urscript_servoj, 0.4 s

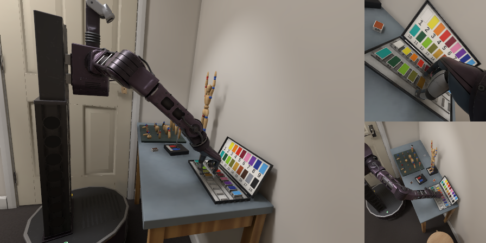R joints 87 88 -126 77 97 -15 4, 399 -567 30, 0 -1 -100, 96 -27 0, 25, tips 12 13 104, 12 66 106, 6 37 56, -8 35 48, -18 34 45. Torso joints 593. Base. Camera -20 -992 345, 53 82 -22, 85 -52 12
servoj([1.5153, 1.5284, -2.1920, 1.3361, 1.6872, -0.2674, 0.0727])
rq_move(175)
set_thumb([0.012, 0.013, 0.104])
set_index([0.012, 0.066, 0.106])
set_middle([0.006, 0.037, 0.056])
set_ring([-0.008, 0.035, 0.048])
set_little([-0.018, 0.034, 0.045])
set_torso([0.593])
set_base([0.000, 0.000, 0.0000])

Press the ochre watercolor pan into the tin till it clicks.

servoj([1.4997, 1.5912, -2.1943, 1.4180, 1.5411, -0.2427, 0.1906])
rq_move(174)
set_thumb([0.013, 0.013, 0.104])
set_index([0.012, 0.065, 0.106])
set_middle([0.005, 0.037, 0.062])
set_ring([-0.008, 0.034, 0.052])
set_little([-0.017, 0.032, 0.049])
set_base([0.000, 0.000, -0.0003])
